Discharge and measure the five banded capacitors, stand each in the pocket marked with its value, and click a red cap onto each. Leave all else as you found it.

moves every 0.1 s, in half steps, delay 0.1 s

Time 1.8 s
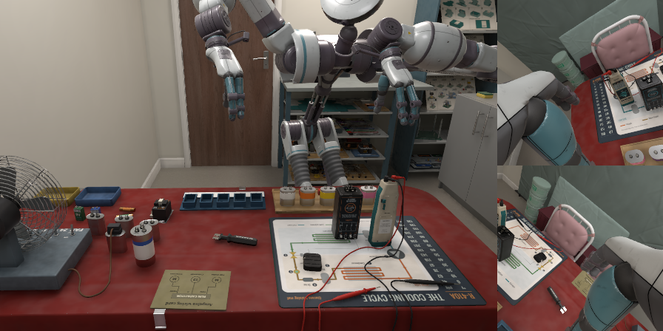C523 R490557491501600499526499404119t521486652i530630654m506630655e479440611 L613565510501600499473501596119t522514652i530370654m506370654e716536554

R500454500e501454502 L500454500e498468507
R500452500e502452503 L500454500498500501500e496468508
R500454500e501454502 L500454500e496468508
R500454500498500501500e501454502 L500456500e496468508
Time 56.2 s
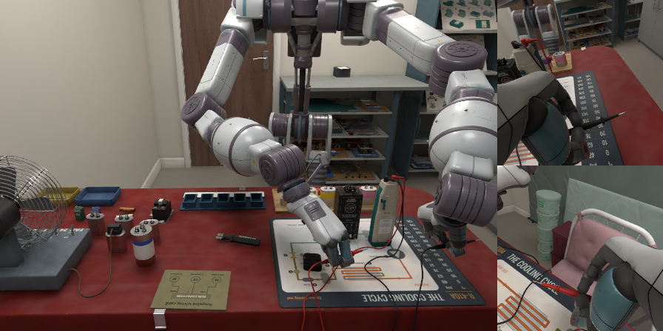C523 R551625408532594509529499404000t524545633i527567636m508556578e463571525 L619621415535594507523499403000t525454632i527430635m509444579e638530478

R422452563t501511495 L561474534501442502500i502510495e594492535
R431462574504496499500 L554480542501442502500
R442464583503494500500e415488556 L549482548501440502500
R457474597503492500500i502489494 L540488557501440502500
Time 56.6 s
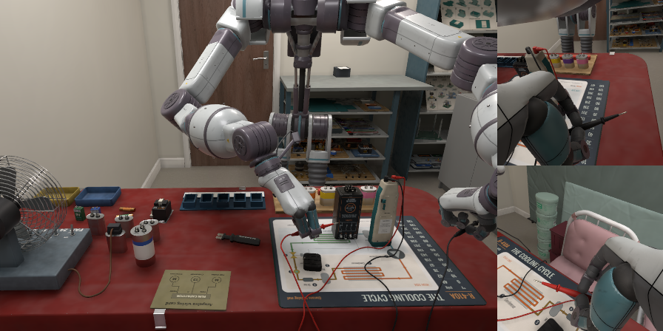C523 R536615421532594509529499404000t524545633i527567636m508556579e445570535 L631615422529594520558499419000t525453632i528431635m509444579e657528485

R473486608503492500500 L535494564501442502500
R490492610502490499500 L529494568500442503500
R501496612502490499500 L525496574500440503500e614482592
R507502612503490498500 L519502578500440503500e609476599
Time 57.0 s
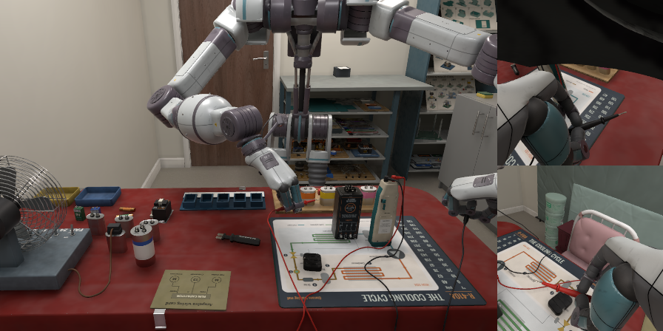C523 R530610441531594510534499406000t524545633i527567636m508556579e430570548 L638612434520594529585498448000t525453632i528431635m509444579e680526499

R511504612504490499500 L513502578498442504500e601474602
R514506612503488500500 L507506580498442504500e595472607
R520508610503488500500 L503506578497442502500e587464610
R532508606502486499500 L498506577494440502500
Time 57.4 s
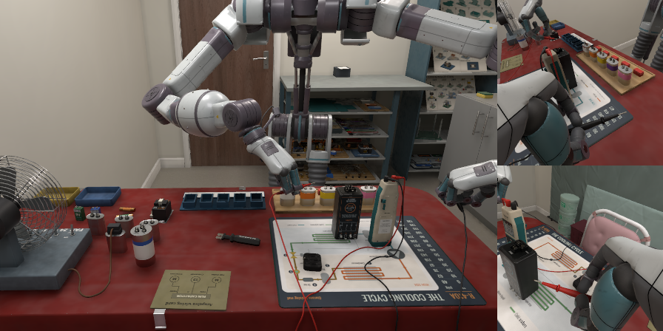C523 R532610463531594513540499408000t524545633i527567636m508556579e422571561 L640612450507594533599498485000t525453632i528431635m509444579e700521518

R549508598502486499500 L492506576491440502500
R565514586503484500500 L488512577491442502500
R581514572503482500500t501508496i502492495 L482512576491442502500
R594514552503480500500t501506497i502493496m500500499e544528472 L477512572490442500500
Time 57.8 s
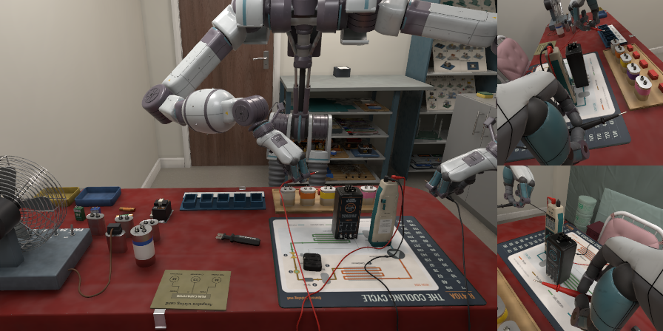C523 R540612483530594516548499413000t524545633i527567636m508556579e421573569 L638614465495596529597498525000t525453632i528431635m509444579e714512539

R598514541502480499500t501505498i501495497e552530463 L473514570489444498500
R585512526498484501500e552526463 L474510559488454501500
R569512518498488504500 L479508548490464500500
R560508510496492505500t500506497 L481506542492468499500
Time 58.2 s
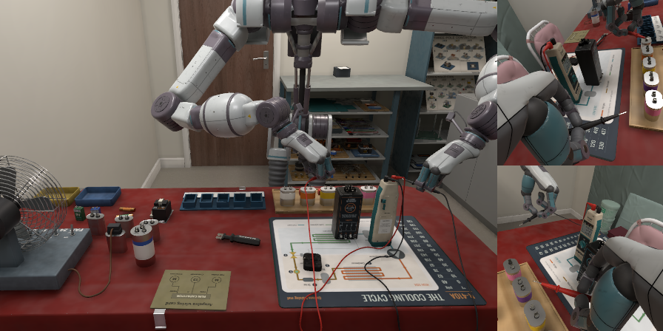C523 R559615493527594520559500420000t524544633i528567636m508556578e431579563 L633616478487597519581499559000t525453632i528431635m509444579e721503554

R556510508498494504500 L480508537494472499500
R545508504495494504500t500505498 L486506531494476499500
R536506501495496506500m500500501 L486504525496482501500
R530506497495498506500 L488504524496484501500
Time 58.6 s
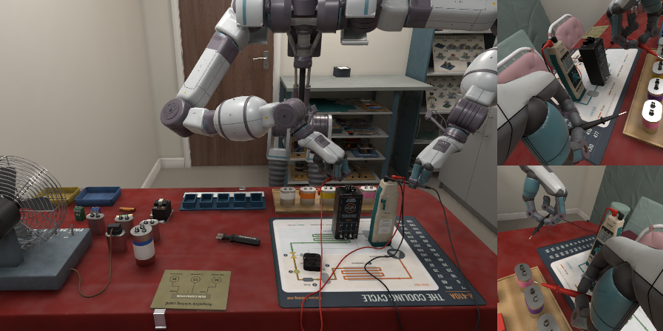C523 R570616494523595519563500423000t524545633i527568636m508556578e440583558 L629617485485598512567501574000t525453632i528431635m509444579e722499560

R533506498496498505500 L488504524497484500500t502490496i501509496
R530508497495498506500 L488504524497484500500t502494497i501506497m500500499
R533506498494498505500 L490504523497484500500t502495498i501504498
R533508498494498505500 L488506524496482498500t502494497i501505497
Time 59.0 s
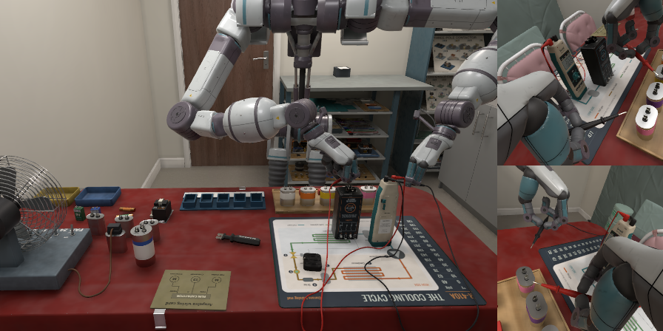C523 R576618494518597516565500424000t524544634i527568636m508556579e446586554 L627618490484598508559503581000t525453633i527431635m509444579e723497562

R538512497495498506500 L486508528496478498500t501496498i501504498
R538516497493498508500 L484510529494476499500t501495498
R535516496493498508500 L486512525494478499500t501494497i501506497
R525522496t501505497 L488520521494482499500t501493496i501507496m500500501
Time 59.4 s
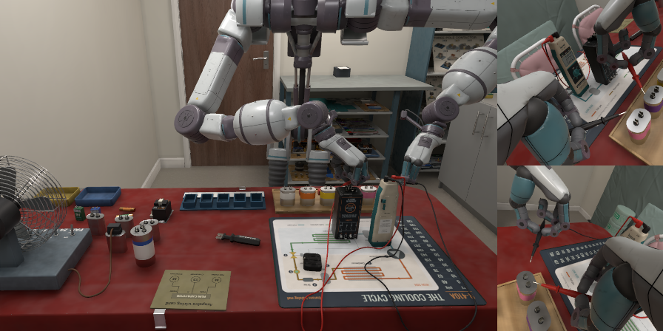C523 R583620493514598512566500425000t524544634i527568636m508556579e454588551 L624620495484599503546505589000t525454633i528430635m509444578e723498563

R516524498498498504500 L492524516496488498500t501492496i501508496
L494518509t501494497i501505497
L497506502500498500500t501496498i501504498
hold
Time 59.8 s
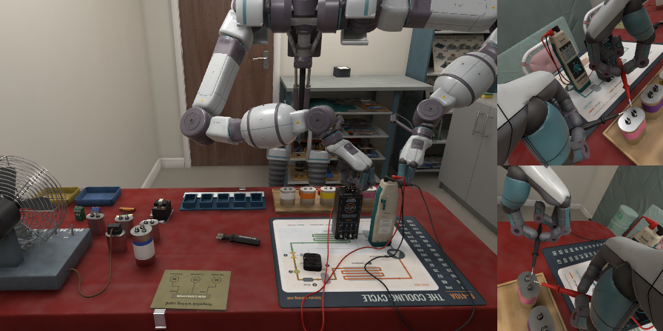C523 R587624492511599511567501426000t524544633i527568636m508556579e458589550 L622624498484599499538507592000t525454633i527430635m509444579e723501561

hold
hold
hold
R500502500
R501504502
